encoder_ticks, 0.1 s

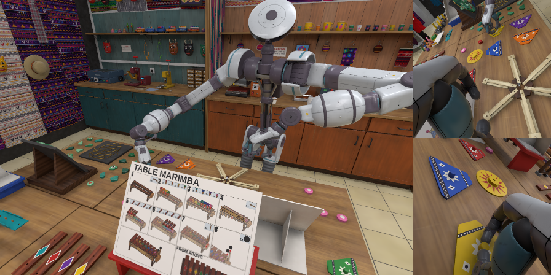R joints 40 47 -36 75 86 -61 -58, 683 -375 803, 0 0 -100, 50 87 0, 2, tips 24 40 133, 27 71 134, 8 53 89. L joints 109 76 -123 140 59 -39 24, 424 202 1022, 0 1 -100, -65 76 0, 24, tips 24 -27 133, 25 -89 135, 9 -54 93. Torso joints 560. Base. Camera 1234 590 1536, -68 -60 -43, -66 75 1
2498,2585,1635,2906,3024,1356,1384,2,24,40,133,27,71,134,8,53,89,3290,2916,651,3636,2718,1607,2320,24,24,-27,133,25,-89,135,9,-54,93,560,0,0,2048

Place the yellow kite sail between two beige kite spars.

2501,2594,1637,2926,3023,1348,1401,0,25,48,131,28,65,132,9,53,85,3290,2916,651,3636,2718,1607,2320,24,24,-27,133,25,-89,136,9,-54,93,560,0,0,2048
